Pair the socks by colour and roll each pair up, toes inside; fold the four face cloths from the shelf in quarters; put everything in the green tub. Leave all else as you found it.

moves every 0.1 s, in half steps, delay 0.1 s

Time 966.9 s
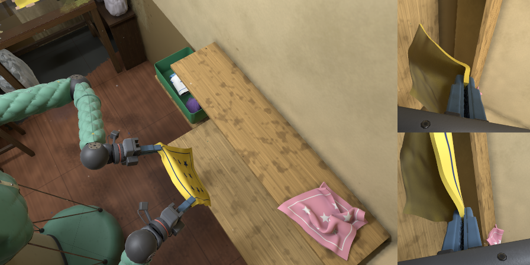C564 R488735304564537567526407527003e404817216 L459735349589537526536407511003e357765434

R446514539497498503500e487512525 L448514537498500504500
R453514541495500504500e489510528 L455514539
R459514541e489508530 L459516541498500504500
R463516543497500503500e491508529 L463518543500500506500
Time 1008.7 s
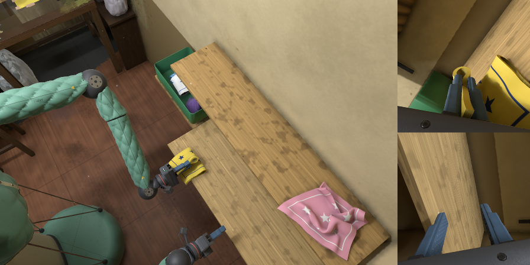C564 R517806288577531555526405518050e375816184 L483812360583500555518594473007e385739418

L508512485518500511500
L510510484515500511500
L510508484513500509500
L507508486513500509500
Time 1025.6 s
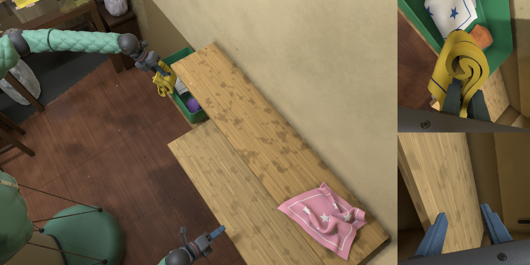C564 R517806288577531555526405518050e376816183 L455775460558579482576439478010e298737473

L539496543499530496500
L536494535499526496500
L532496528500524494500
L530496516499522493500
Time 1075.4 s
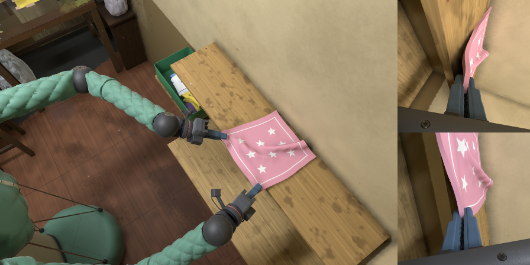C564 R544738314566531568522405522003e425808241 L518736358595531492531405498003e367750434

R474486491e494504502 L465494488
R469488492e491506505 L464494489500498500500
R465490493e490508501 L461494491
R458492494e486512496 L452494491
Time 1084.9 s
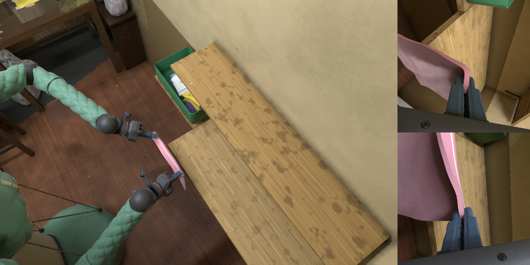C564 R473797345560550563534413537003e360833237 L444797388587550494550413497003e292770459

hold
hold
hold
hold
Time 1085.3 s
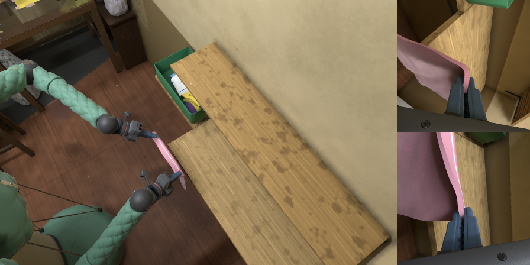C564 R473797345560550563534413537003e360833237 L444797388587550494550413497003e292770459

hold
hold
R503498497 L500498500
R506500500 L504498502
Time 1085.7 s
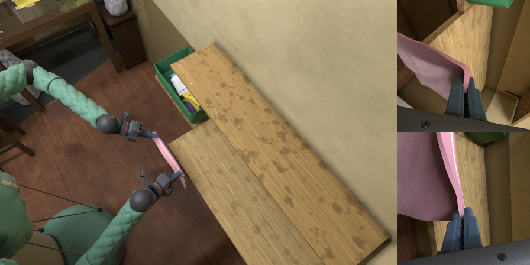C564 R473797345560550563534413537003e360833237 L444797388587550494550413497003e292770459

R508502503 L508500503
R512502505 L512502505
R518504508 L516504510
R522506513 L522504513
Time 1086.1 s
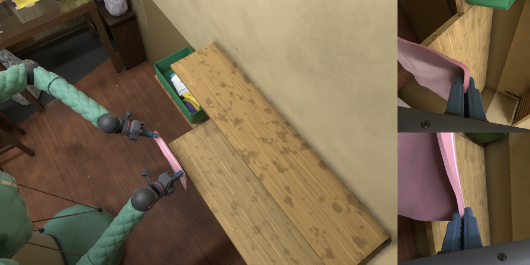C564 R475798346560550563534413537003e361833237 L446798389586550494550413497003e293770459

R528506518e525498526 L530506519
R537506521e532496531 L538506523
R542506524e537494531 L541506526
R542506524e539494530 L539504524
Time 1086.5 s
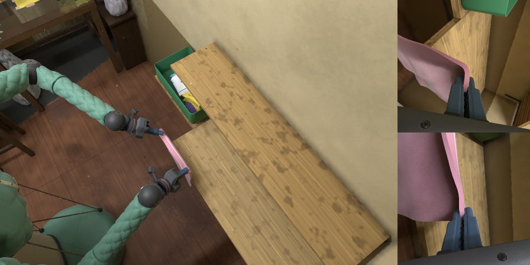C564 R482800351559550563534413537003e368832242 L454800394587550494550413497003e298769459

R539500524e537494531 L538502523
R534498521e536492530 L535500522
R534498521e538492528 L535498522
R535498522e538490528 L535496522
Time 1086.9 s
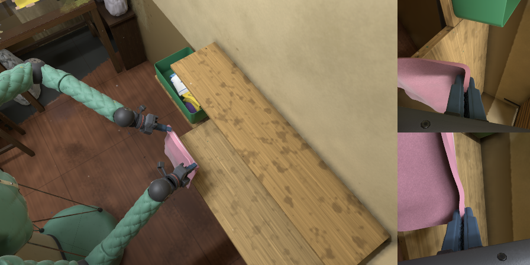C564 R490801356559550563534413537003e373831247 L461801399586550494550413497003e302767459

R538498523e539490530 L537498521
R538498523e537488531 L537496524
R537498521e536488530 L535496522
R533496519e533488527 L533496519
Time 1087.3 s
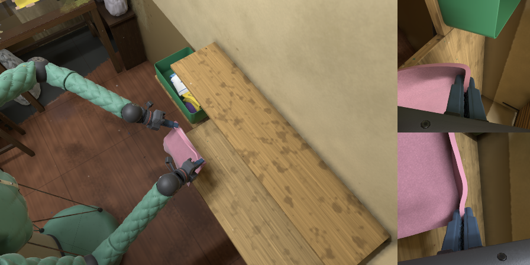C564 R498801361559550563534413537003e380829252 L469801404587550494550413497003e307765459

R528496518e532490525 L530498519
R527496516e528490523 L527496516
R525498513 L522498513
R519498510 L518498511
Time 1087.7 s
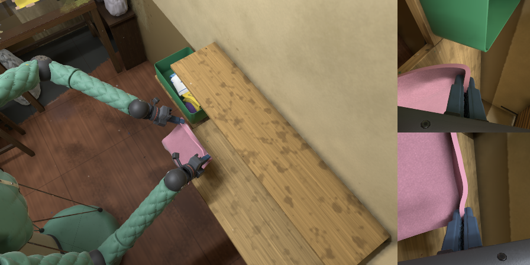C564 R505801365560550563534413537003e385827256 L476801409587550494550413497003e312763459

R512496505 L512498508
R508494503 L508494503
hold
hold
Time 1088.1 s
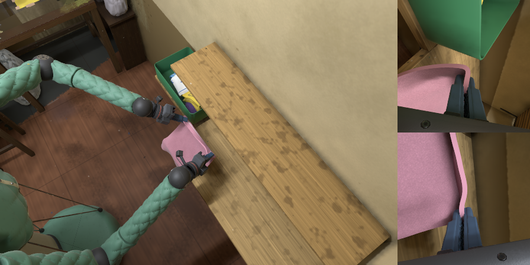C564 R508801367560550563534413537003e388826258 L479801411587550494550413497003e314762459

hold
L500498497
hold
hold
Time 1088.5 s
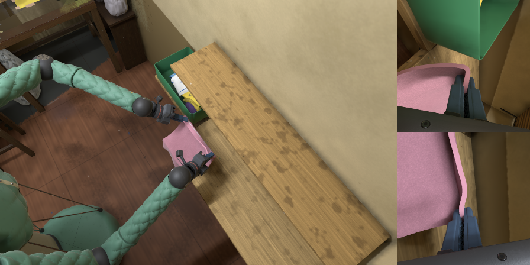C564 R508801368560550563534413537003e388826258 L479801411587550494550413497003e314762459

hold
hold
hold
hold
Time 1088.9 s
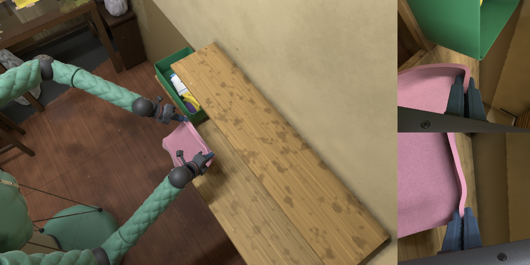C564 R508801368560550563534413537003e388826258 L479801411587550494550413497003e314762459

hold
hold
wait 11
R502498499 L500496497
R503496500 L503496500
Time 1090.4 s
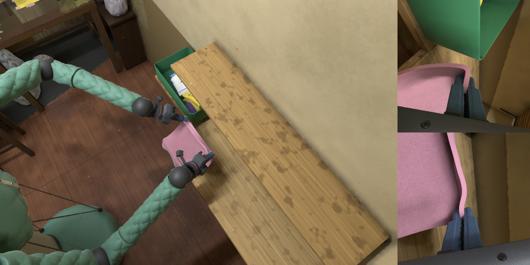C564 R508801368560550563534413537003e388826258 L479801411587550494550413497003e314762459

R507494502 L505494503
R508494503 L508494503
R508494503 L508494503
R508492503 L507492502
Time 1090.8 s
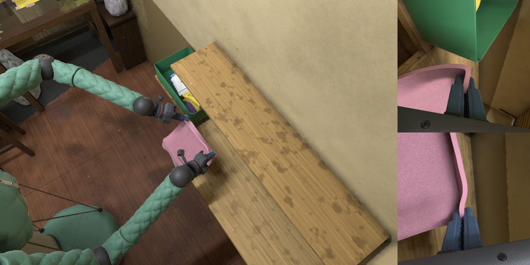C564 R509801368560550563534413537003e390826258 L481801412587550494550413497003e315761459

R507492502 L505492503
L504494502
R502496499
hold
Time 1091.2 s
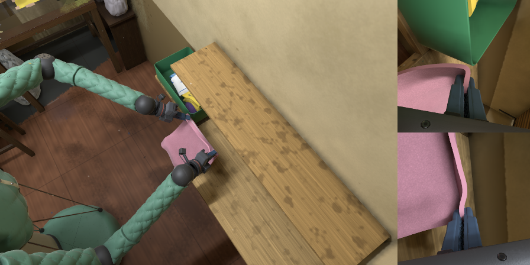C564 R511800369560550563534413537003e391825259 L482800413587550494550413497003e316760459

hold
hold
hold
hold
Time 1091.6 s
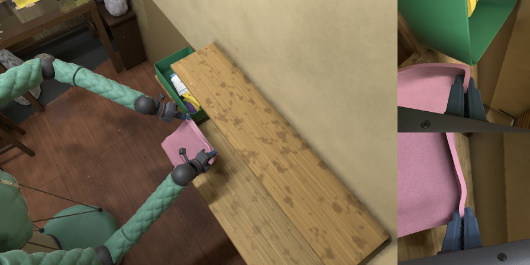C564 R511800370560550563534413537003e391825259 L482800413587550494550413497003e316760459

hold
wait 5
R499502496 L499502496
R496508495 L496508495
R493516492502500499500e490504501 L492516494
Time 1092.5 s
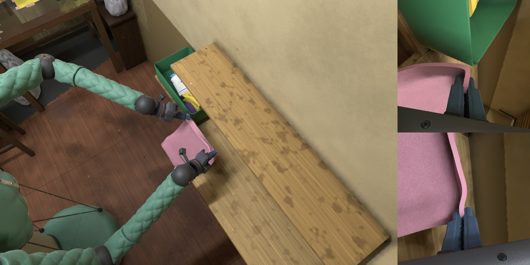C564 R511801369560550563534413537003e391825259 L482801413587550494550413497003e316761459

R491522492 L491520492500498497500
R489526491503500497500 L488526489
R488528489 L487528488500500497500
R485526489502500499500 L485524489500500497500
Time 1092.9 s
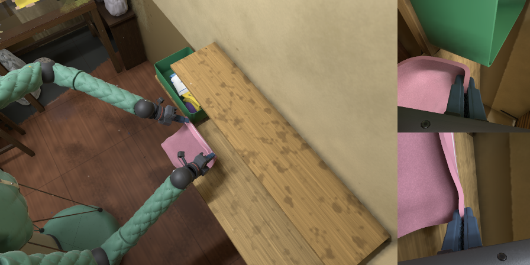C564 R508807368560548564533412535003e386827256 L480807411587548495548412497003e314766457

R485520489503500497500 L485522489500500497500
R484516487 L484518487500500497500
R483514486503500497500e480506496 L483512486500500497500
R481510484 L480508486500500497500
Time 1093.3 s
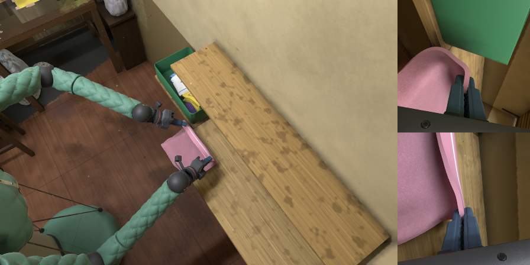C564 R506811366561547564532412534003e383828253 L477811409588547495547412497003e311770455

R477510483503500497500 L477510483499500496500
R476506481503500497500 L476508481500500494500
R476508481503500497500 L475508480
R475508480503500497500 L473506481500500497500
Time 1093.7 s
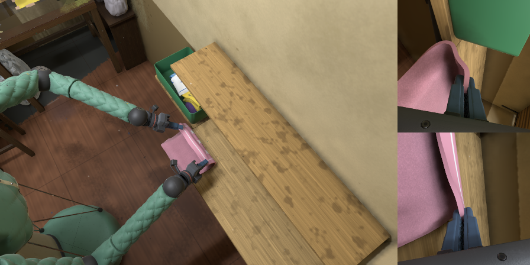C564 R501813363561544565530410532003e377830250 L472813406590544495544410498003e306775453

R473506481503500497500 L473506481499500496500
R474506483503500497500e472506489 L474506483500500494500
R477506483505500496500 L476506481500500494500
R476506481 L476506481
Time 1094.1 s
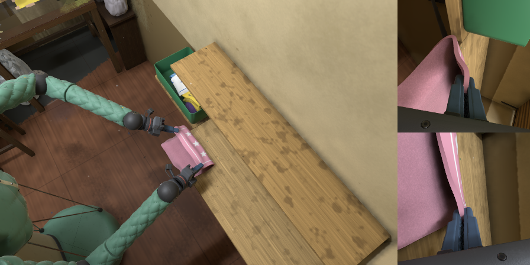C564 R495815359562541567528409530003e369832244 L466815402591541494541409498003e299781451

R476506481503500497500 L476504484499500496500
R476508481505500496500 L474506483500500494500
R476506481505500496500 L474506483500500494500
R476504481505502496500 L474506483500500494500
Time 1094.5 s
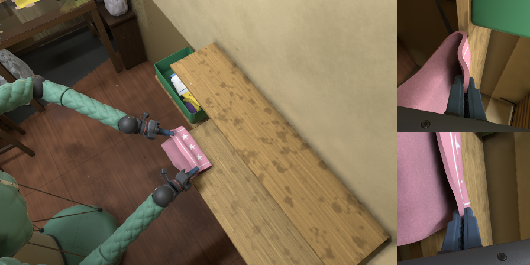C564 R491817356563538567526408528003e365832240 L462817399592538494538408498003e295784449

R476506481 L474506483500500494500
R477506483503500497500e478502490 L477504483500500494500
R480504486503500497500 L481502487
R488500489503500497500 L487502491500500497500
